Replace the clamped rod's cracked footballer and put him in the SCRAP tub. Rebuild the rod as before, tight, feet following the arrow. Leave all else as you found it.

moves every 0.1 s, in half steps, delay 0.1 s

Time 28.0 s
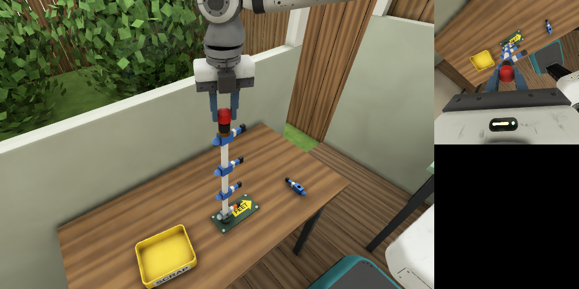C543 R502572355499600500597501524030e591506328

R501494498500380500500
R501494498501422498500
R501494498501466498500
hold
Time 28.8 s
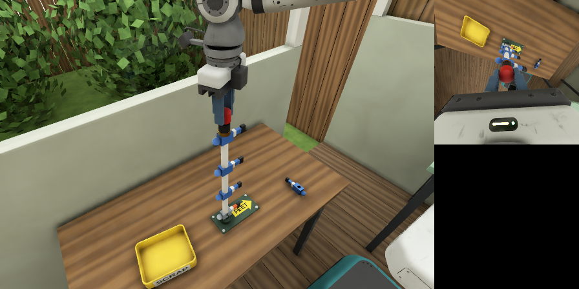C543 R502572355499600500550501586034e591506328

R503502499501500498500
R501502498501506498500
R501500498500544500500
R500500500500584500500
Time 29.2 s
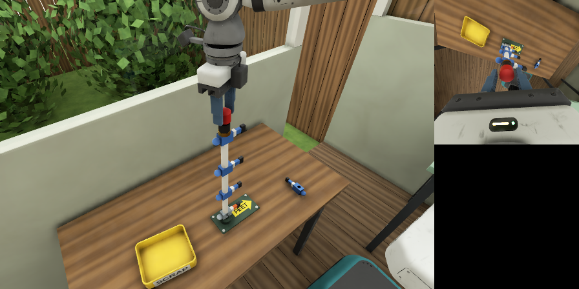C543 R502571355500600500552500586040e591506327

R502502501500608500500
R502502501500612500500
R500500500500614500500
R500500500500614500500
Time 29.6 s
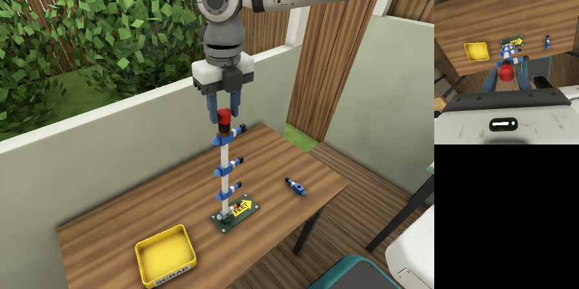C543 R502572355500600500596500527040e591506328

R500500500500614500500
R500500500500612500500
R500500500500612500500
R500502500501612498500
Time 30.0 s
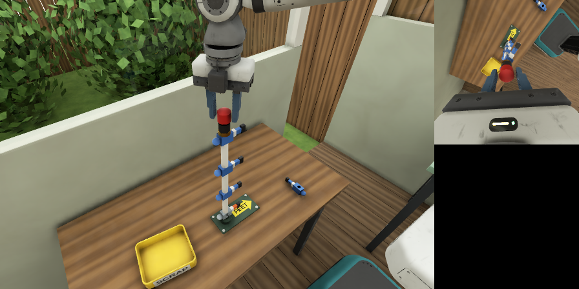C543 R502572355499600500587500451040e591506328

R500502500501614498500
R500500500500614500500
R500500500502614501500
R500500500502612501500
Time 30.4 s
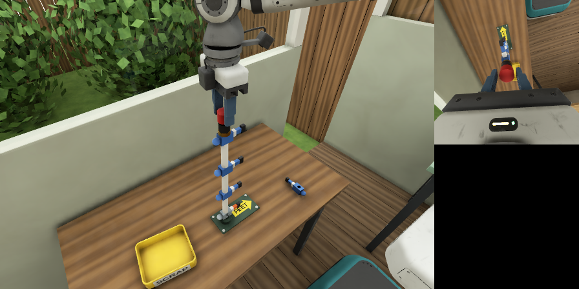C543 R502572355500600500536500407040e591507328

R501500498500612500500
R501500498500606500460
R502500501500570500500
R500500500500530500500
